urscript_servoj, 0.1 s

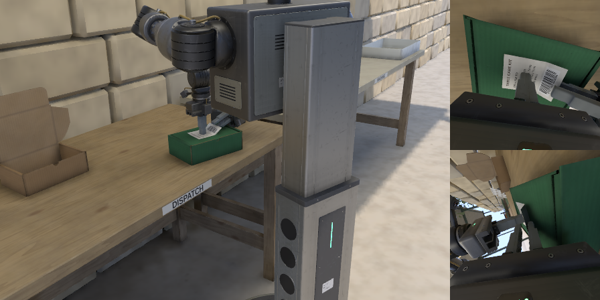R joints 55 42 -87 92 -23 28 -46, 486 -79 100, -2 94 -34, 1 -34 -94, 14. L joints 95 -8 -123 86 -57 7 6, 484 -15 88, 0 0 -100, 3 -100 0, 0. Torso joints 793. Base. Camera -861 831 645, 76 -53 -37, -58 -81 -3
servoj([0.9598, 0.7302, -1.5106, 1.6060, -0.3987, 0.4850, -0.8027]) # right
rq_move(222) # right
servoj([1.6601, -0.1367, -2.1428, 1.4986, -0.9923, 0.1241, 0.1026]) # left
rq_move(255) # left
set_torso([0.793])
set_base([0.000, 0.000, 0.0000])

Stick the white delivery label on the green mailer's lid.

servoj([0.9907, 0.8063, -1.5326, 1.6294, -0.3960, 0.5429, -0.7952]) # right
servoj([1.6545, -0.1341, -2.1480, 1.4945, -0.9895, 0.1233, 0.0969]) # left
